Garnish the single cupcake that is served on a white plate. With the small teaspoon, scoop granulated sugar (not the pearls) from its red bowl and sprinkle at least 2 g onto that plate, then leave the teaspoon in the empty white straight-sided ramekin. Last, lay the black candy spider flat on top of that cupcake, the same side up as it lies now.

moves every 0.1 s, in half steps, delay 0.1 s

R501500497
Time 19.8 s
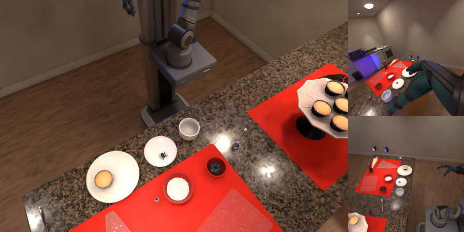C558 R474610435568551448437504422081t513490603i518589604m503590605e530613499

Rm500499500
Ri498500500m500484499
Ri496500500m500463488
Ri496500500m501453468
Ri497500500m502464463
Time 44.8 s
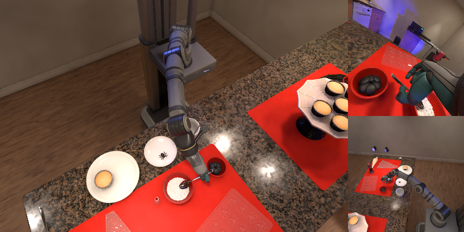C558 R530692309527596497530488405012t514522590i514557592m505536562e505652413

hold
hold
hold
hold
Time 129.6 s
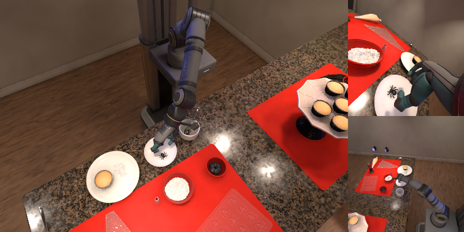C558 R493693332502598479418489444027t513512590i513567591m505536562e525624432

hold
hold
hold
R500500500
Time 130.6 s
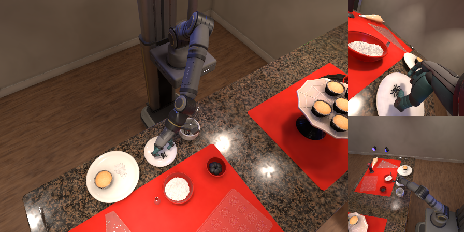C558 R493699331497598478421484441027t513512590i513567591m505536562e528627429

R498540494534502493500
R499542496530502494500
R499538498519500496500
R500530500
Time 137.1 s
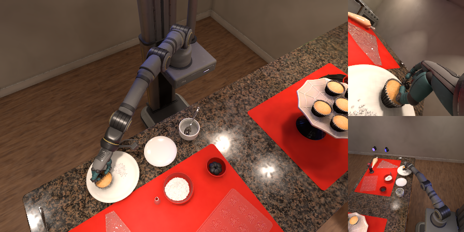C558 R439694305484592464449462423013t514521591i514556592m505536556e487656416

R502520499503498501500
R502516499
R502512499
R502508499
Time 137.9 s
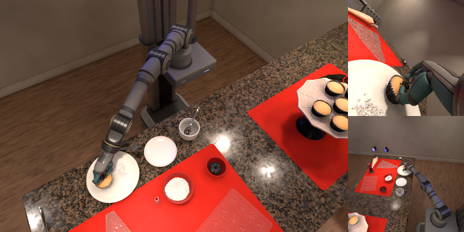C558 R439698305485593466450463422013t514521591i514556592m505537556e487659416

Rt500501499i501497499
Rt501500500i499500500m500499501
Rt501499500i500501500
Rt500498500i499502500
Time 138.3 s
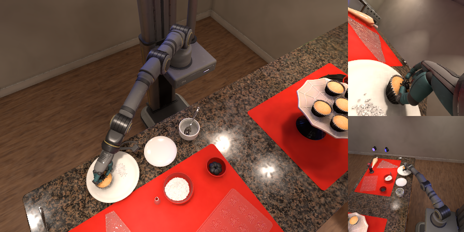C558 R439698305485593466450463422014t513521591i514556592m505537556e487659416

Rt500497500i500503500
Rt499496500i499505500
Rt499495499i499507499m500500503
Rt500497499m500500504
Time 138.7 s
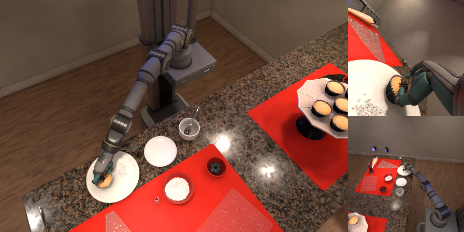C558 R439698305485593466450463422018t514518591i514560592m505536556e487659416

Ri500503499m500500504
Rm500500503
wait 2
R501488502m500500501
R503474505498500501500
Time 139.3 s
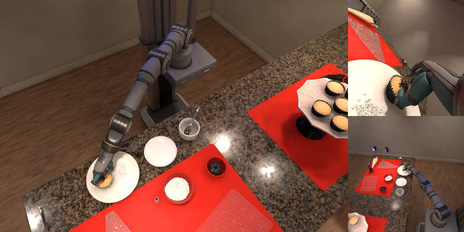C558 R439698305485593466450463422023t514515590i514565591m505536562e487659416

R509454516494500502500
R514436531492500503500
R524420556492500503500
R535412580494500502500
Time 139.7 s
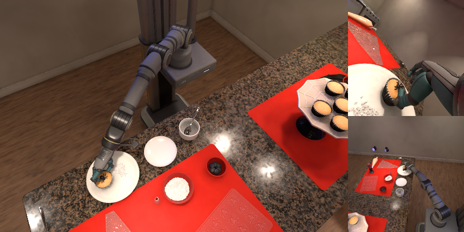C558 R440693307484592463451460423023t514515590i514565591m505536562e488651417

R541408595494500502500
R541412598496502501500
R534428581
R525448558497502499500
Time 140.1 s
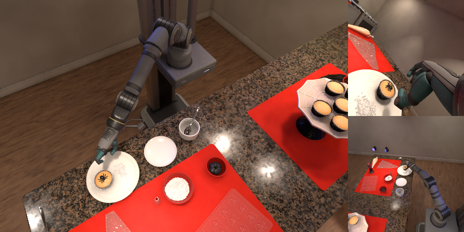C558 R445679320482590460451456424023t514515590i514565591m505536562e496628428

R515470533
R509486516500500500500
hold
hold
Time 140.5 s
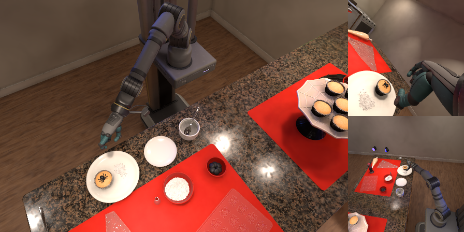C558 R448672327482589458451455425023t514515590i514565591m505536562e501621435

hold
hold
hold
hold
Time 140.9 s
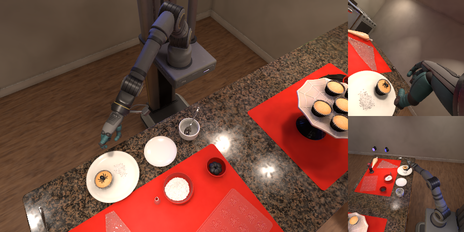C558 R448672327482589459451456425023t514515590i514565591m505536562e501621435

hold
hold
hold
hold
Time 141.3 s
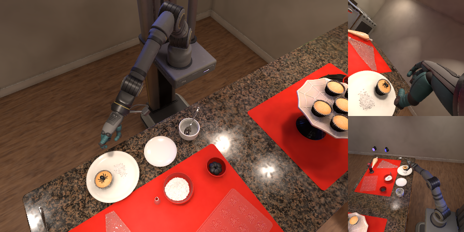C558 R448672327482589459451456425023t514515590i514565591m505536562e501621435

done
